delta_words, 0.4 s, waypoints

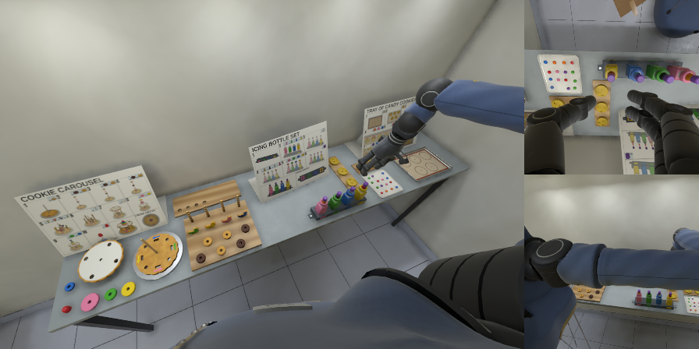R 468 659 580, -4 99 12, -95 0 -33, 50, tips 0 -37 176, 15 35 178, -15 35 178. Base. Head -15 50. Camera 885, 0 77 64, 100 0 0

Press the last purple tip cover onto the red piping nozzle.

R left 4 up 7 away 5 tipaway 0 open 1t500500500i500500500m500501500 B500500500 E501500
